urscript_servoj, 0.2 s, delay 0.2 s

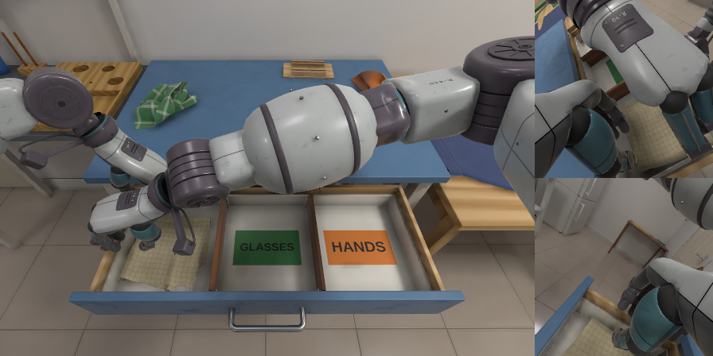R joints 116 18 -105 119 55 -29 27, 462 270 122, 2 26 -97, -1 97 26, 30, tips 21 33 153, 30 84 154, 6 83 154. L joints 113 69 -91 121 97 -67 -42, 563 265 126, 0 26 -97, 0 97 26, 30, tips 21 -33 153, 30 -83 154, 5 -83 154. Torso joints 380. Base. Head 0 50. Camera 230 0 599, 64 0 -77, 0 -100 0
servoj([2.0250, 0.3129, -1.8268, 2.0806, 0.9634, -0.5100, 0.4653]) # right
rq_move(190) # right
set_thumb([0.021, 0.033, 0.153]) # right
set_index([0.030, 0.084, 0.154]) # right
set_middle([0.006, 0.083, 0.154]) # right
servoj([1.9684, 1.2001, -1.5938, 2.1040, 1.6935, -1.1608, -0.7246]) # left
rq_move(191) # left
set_thumb([0.021, -0.033, 0.153]) # left
set_index([0.030, -0.083, 0.154]) # left
set_middle([0.005, -0.083, 0.154]) # left
set_torso([0.380])
set_base([0.000, 0.000, 0.0000])
set_head([-0.0007, 0.8742])

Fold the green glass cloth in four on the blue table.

servoj([2.1665, 0.3529, -1.7875, 2.0846, 1.1508, -0.5355, 0.4621]) # right
rq_move(189) # right
set_thumb([0.021, 0.032, 0.153]) # right
servoj([2.0453, 1.2120, -1.5202, 2.0527, 1.7807, -1.2429, -0.6673]) # left
rq_move(189) # left
set_thumb([0.021, -0.032, 0.153]) # left
set_index([0.030, -0.084, 0.154]) # left
set_middle([0.005, -0.082, 0.154]) # left
set_torso([0.379])
set_base([0.000, 0.000, -0.0001])
set_head([-0.0007, 0.8730])
